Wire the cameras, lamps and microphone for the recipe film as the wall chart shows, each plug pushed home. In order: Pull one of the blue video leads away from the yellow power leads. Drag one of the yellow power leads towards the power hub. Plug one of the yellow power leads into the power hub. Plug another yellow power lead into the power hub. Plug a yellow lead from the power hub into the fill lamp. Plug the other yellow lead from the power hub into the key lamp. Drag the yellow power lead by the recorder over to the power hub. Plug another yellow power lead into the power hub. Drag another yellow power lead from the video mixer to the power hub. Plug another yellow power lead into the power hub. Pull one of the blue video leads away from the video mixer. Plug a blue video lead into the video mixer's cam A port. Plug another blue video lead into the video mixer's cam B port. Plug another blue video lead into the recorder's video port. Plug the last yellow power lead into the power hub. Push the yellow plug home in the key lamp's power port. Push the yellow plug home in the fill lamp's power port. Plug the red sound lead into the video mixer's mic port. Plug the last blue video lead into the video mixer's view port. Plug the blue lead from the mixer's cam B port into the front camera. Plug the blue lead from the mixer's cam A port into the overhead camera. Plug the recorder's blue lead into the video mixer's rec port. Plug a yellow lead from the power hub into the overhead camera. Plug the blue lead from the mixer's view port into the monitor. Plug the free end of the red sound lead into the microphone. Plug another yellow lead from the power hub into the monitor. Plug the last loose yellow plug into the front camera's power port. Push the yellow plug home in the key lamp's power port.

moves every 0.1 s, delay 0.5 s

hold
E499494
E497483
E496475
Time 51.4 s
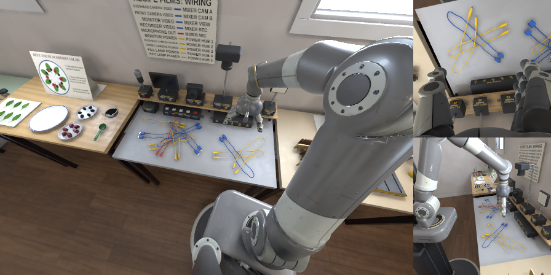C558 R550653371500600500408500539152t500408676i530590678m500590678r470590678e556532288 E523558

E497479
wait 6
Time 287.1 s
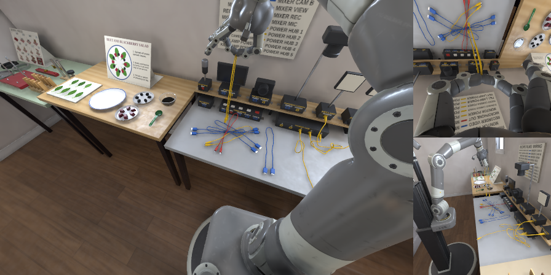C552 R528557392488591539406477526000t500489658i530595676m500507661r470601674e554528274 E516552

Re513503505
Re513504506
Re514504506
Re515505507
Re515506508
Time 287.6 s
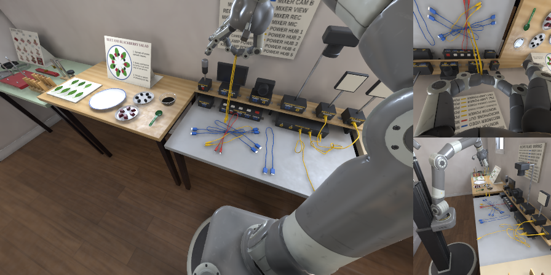C552 R528557392488591539406477526000t500489658i530595676m500507661r470601674e561529276 E516552

Re515506509
R501500499498500500500e512506511
R505501496493500499500e502506517
R509502492490500498500
R513504488493500498500
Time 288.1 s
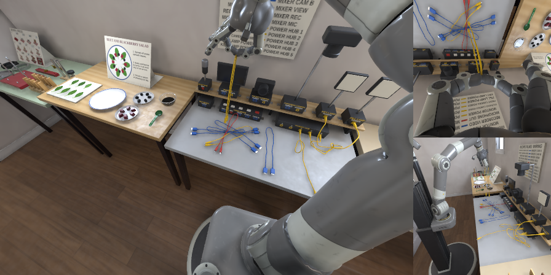C552 R528557392488591539406477526000t500489658i530595676m500507661r470601674e567530279 E516552

R518505483e511498484
R522505479500500499500e522500479
R524506479e527503480
R526507475499500499500e533507481
R530508471499500498500e539512481
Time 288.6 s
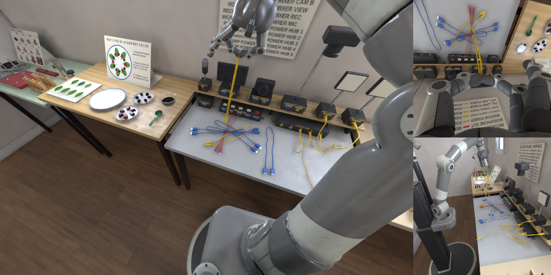C552 R531558389490595530406481528000t500489658i530595676m500507661r470601674e571533285 E516552

R535509467e542515477
R539511463499500498500e538516470
R542512460499500497500t500521485e532515463
R545512458499500497500e527515458
R547513456498500497500e523516456
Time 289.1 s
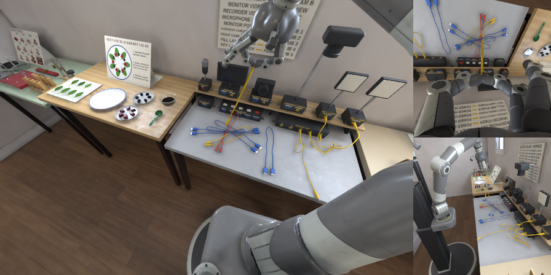C552 R546562376492595530406483528000t500489658i530595676m500507661r470601674e588536272 E516552

R547513455497500496500e518516456
R546513457497501496500e517519460
R542512461497501496500e513518464
R538511465497500497500
R532509470496500497500
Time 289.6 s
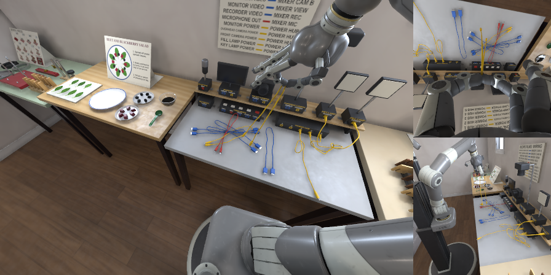C552 R567568356496595531405486528000t500489658i530595676m500507661r470601674e605544255 E516552

R528509475
R525512483497500498500
R523517494497500499500
R520528511497500501500
R519538527497500503500
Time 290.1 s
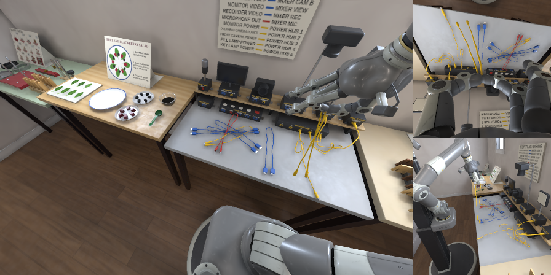C552 R590574334501596529404493529000t500489658i530595676m500507661r470601674e614555232 E516552

R517544538495500504500
R514546544494499505500
R513547547494499506500
R513548546494500506500
R512548543495500505500e516518547
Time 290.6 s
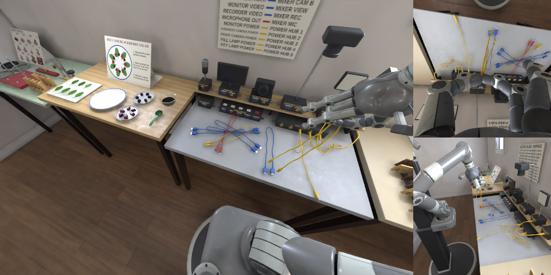C552 R604587333501597524404494529000t500489658i530595676m500507661r470601674e618561227 E516552

R511548540495500505500e515522546
R510549537495500504500e513523543
R509551535496500503500e511526539
R509554534e510529535
R509555534500500500500e509531532
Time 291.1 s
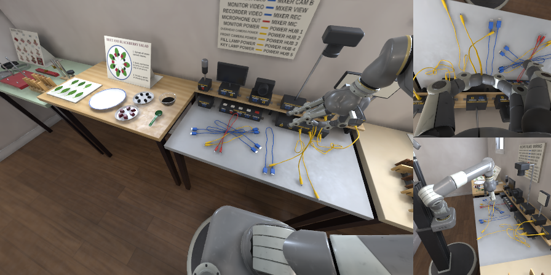C552 R611611355491599512405487529000t500489658i530595676m500507661r470601674e625564248 E516552

R509555534e508532531
R509555535e505533531
R509554534e503535529
R509551532e500532528
R507543527e498526524
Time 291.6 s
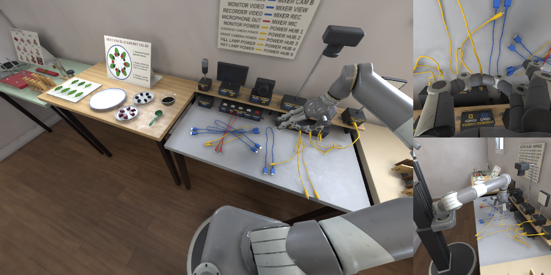C552 R617639374484599504406484530000t500489658i530595676m500507661r470601674e632578271 E516552

R505532520e498521518
R503518512
R501508506
R500502502
hold
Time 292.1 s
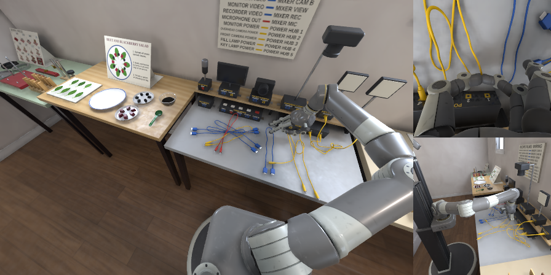C552 R622669392484599503406484530000t500489658i530595676m500507661r470601674e633596290 E516552

hold
R500500500
Rt500520485i500501500m500468473r500509494
Rt500511491i500510495m500480483r500508495
Rt500496499i500520489m500500495r500515490
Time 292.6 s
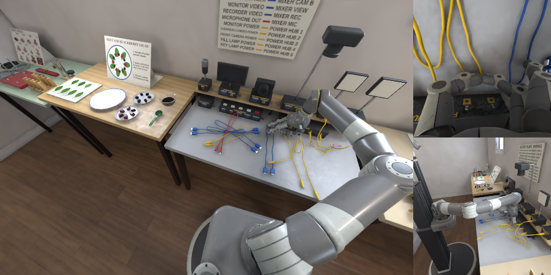C552 R623676397485599504406484530000t500489658i530595676m500507661r470601674e632602295 E516552

Rt500488502i500521487m500513499r500521484
Rt500487500i500518488m500515499r500517487
Rt500489501i500513490m500514501
Rt500495500i500509493m500506501r500504496
Rt500499500
R500498499m500499500
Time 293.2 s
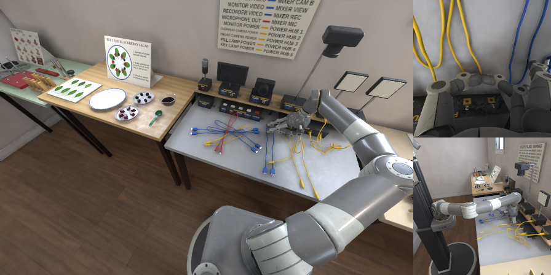C552 R623676397485599505406484530000t500488657i530608670m500508660r470610669e632602295 E516552

R499491497m500499500
R498483495i500502498
R497474492
R497470490e500484490
R498475491
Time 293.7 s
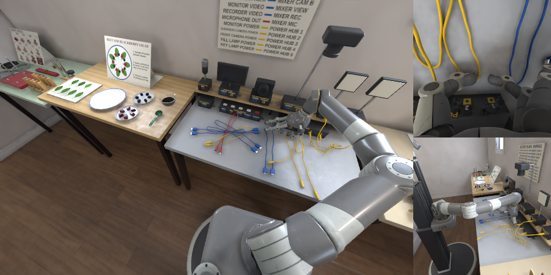C552 R623676397485599505406484530021t500477658i530623658m500521660r470624657e632602295 E516552

R499484495
R499493498
hold
hold
hold
